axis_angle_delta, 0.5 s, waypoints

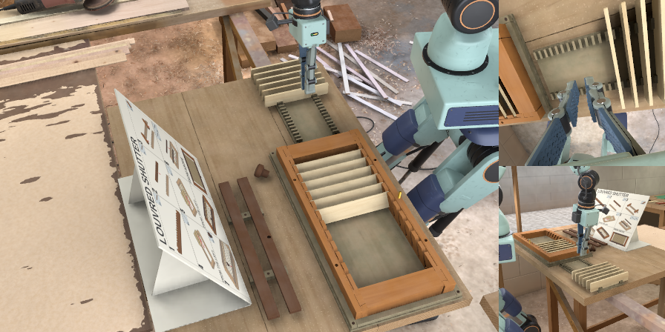R 366 -37 98, -4 17 -98, 24 -95 -18, 13. Camera 548 1135 1056, -2 -69 -73, -100 5 -2

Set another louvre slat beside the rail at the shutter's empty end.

position: 0.9 -5.2 -2.6; rotation: -0.97 -0.24 0.04 10.3
